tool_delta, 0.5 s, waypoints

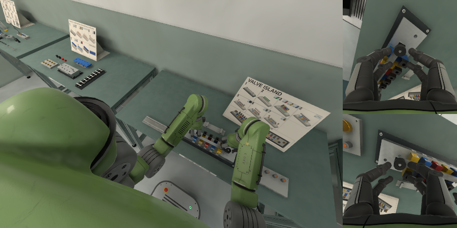R 316 674 249, 1 100 10, -99 0 17, 34, tips 19 -25 147, 18 25 147, -18 25 147, -18 -25 147. L 137 673 347, 11 99 0, 0 0 100, 35, tips 18 26 147, 18 -25 147, -18 -25 147, -18 25 146. Base. Camera 777, 0 82 57, 100 0 0

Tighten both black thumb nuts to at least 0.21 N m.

R510516499487499373499t500500500i500500500m500500500r500500500 L509515500487500374499t500500500i500500500m500500500r500500500
